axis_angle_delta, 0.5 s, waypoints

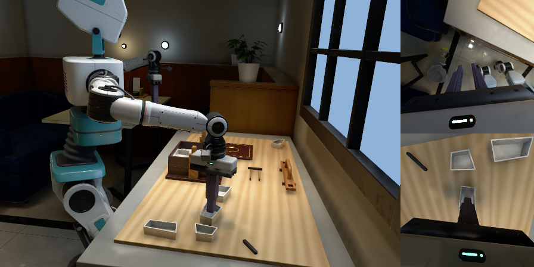R 272 -647 44, 0 0 -100, -61 80 0, 0. L 407 294 183, 1 0 -100, -5 -100 0, 28. Base. Camera -151 -1390 519, 43 86 -27, 90 -44 4

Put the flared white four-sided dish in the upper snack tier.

right position: 0.0 -0.1 -1.2; rotation: -0.05 0.99 0.11 0.3; gripper: 3.0
left position: 0.0 0.0 0.0
base: 0.0 0.0 0.0
